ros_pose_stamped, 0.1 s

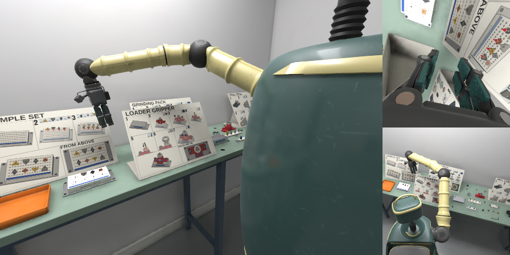R 839 109 1090, -4 -15 -99, 98 -21 -1, 41. Base. Camera 35 418 1276, 64 -72 -28, -75 -66 -2
pose: {position: {x: 0.8385, y: 0.1088, z: 1.0901}, orientation: {x: 0.775, y: 0.627, z: -0.064, w: 0.047}}
gripper: {position: 0.0405}
base: {forward: 0.0000, left: 0.0000, turn_left: 0.000}

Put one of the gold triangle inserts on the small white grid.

pose: {position: {x: 0.8380, y: 0.0548, z: 1.0928}, orientation: {x: 0.773, y: 0.630, z: -0.063, w: 0.042}}
